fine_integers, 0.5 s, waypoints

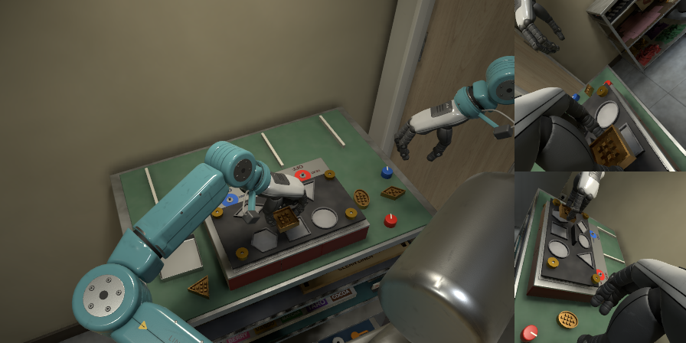R 479 -233 1046, 1 0 -100, 58 81 1, 36, tips 15 21 124, 23 73 125, 6 73 125. L 484 81 982, 1 1 -100, -6 100 1, 26, tips 15 -18 124, 15 -74 125, 6 -45 63. Base. Camera 14 309 1683, 64 -23 -73, -37 -93 -3
47930,-23263,104557,9573,29851,54,3620,1499,2146,12395,2342,7269,12498,645,7262,12493,48410,8128,98246,-887,31315,88,2571,1498,-1835,12410,1473,-7361,12531,649,-4451,6304,0,0,0

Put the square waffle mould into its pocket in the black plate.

47893,-23252,104486,9572,29861,78,3630,1511,2120,12397,2339,7276,12496,642,7269,12489,48628,5454,95646,-192,31301,36,1146,1554,-2870,12258,1615,-6361,12408,647,-4453,6294,27,-20,1
